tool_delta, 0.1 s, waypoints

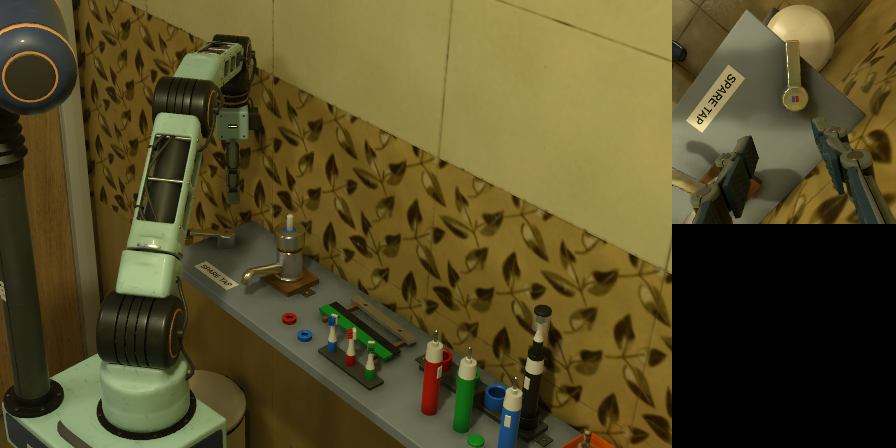R -174 1035 1921, -1 100 -1, -11 1 99, 54. Base. Camera 1181, 2 50 86, 100 -3 0

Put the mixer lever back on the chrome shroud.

R509511524499500509500 B500500500
